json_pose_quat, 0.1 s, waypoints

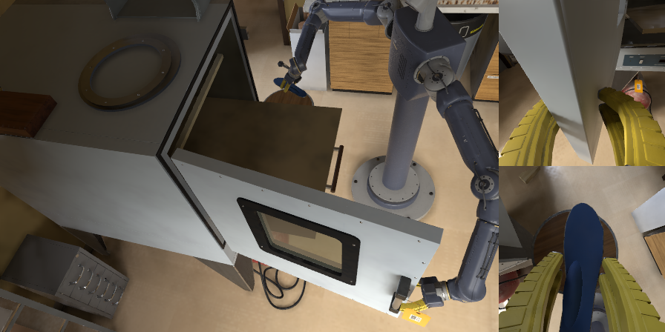R 537 -407 854, 23 -38 -90, -84 -54 1, 58. L 458 879 987, 93 -20 -32, -22 -98 -1, 52. Camera 753 1187 2451, 6 -57 -82, -96 19 -20
{"right": {"position": [0.537, -0.407, 0.854], "rotation": [0.113, 0.855, -0.466, 0.195], "gripper": 0.058}, "left": {"position": [0.458, 0.879, 0.987], "rotation": [0.059, 0.807, -0.094, 0.580], "gripper": 0.052}}

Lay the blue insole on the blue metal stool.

{"right": {"position": [0.544, -0.412, 0.826], "rotation": [0.110, 0.854, -0.468, 0.199], "gripper": 0.053}, "left": {"position": [0.460, 0.881, 0.988], "rotation": [0.051, 0.811, -0.070, 0.578], "gripper": 0.024}}
